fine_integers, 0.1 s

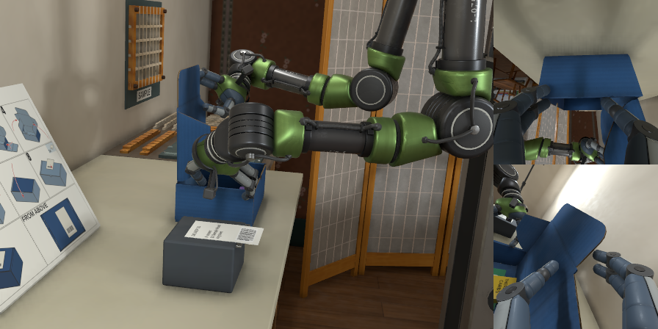R 533 -101 1030, 48 88 1, 63 -34 70, 50, tips 0 -34 146, 12 33 147, -12 33 147. L 430 119 888, -1 -75 -66, 99 -9 8, 75, tips 0 47 145, 12 -46 146, -12 -45 147. Base. Camera 248 1223 1209, 12 -96 -24, -99 -14 6
53331,-10138,102960,-12514,-16595,-20664,5041,0,-3422,14557,1151,3335,14681,-1152,3324,14667,43043,11850,88796,18110,16052,-7341,7501,0,4662,14545,1152,-4551,14639,-1151,-4546,14678,0,0,0

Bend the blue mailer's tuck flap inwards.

53470,-9621,103427,-9601,-19334,-21613,5082,0,-3447,14560,1151,3369,14686,-1152,3357,14672,42954,11735,87655,18079,16088,-7175,7208,0,4528,14610,1152,-4501,14922,-1152,-4367,14645,10,0,1
